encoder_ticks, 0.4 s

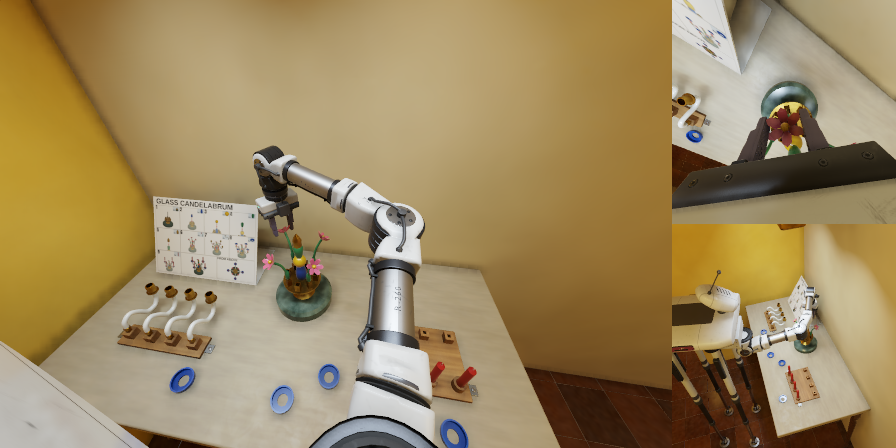R joints -2 97 -84 76 -85 97 -160, 698 392 1036, 1 0 -100, 86 -51 1, 42. Torso joints 681. Base. Camera 250 32 1485, 73 29 -62, 37 -93 0
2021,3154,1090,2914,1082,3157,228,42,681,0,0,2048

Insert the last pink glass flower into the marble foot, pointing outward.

2022,3145,1082,2918,1074,3147,229,37,681,0,0,2048
